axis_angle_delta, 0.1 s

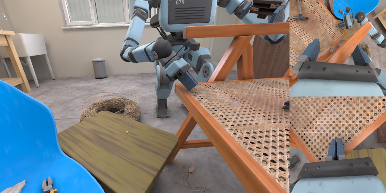R 690 -171 526, 40 58 -71, 82 -57 0, 3. L 573 118 760, 43 -74 -51, -75 -61 25, 94. Camera 1165 -365 687, -92 3 -38, 6 100 -4

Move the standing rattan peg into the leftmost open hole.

right position: 0.0 0.0 -0.1; gripper: 2.2
